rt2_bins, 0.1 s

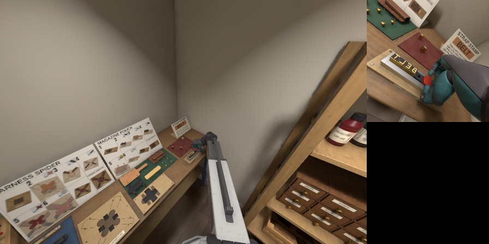R 703 -183 835, 0 0 -100, 86 51 0, 12, tips 14 25 105, 18 67 105, 6 36 87, -8 31 78, -18 32 70. Base. Camera 38 142 1629, 79 -25 -56, -30 -95 0

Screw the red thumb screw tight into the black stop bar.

0 126 129 129 128 128 128 227 129 128 128 128 129 128 128 128 128 128 128 128 128 128 128 128 128 128
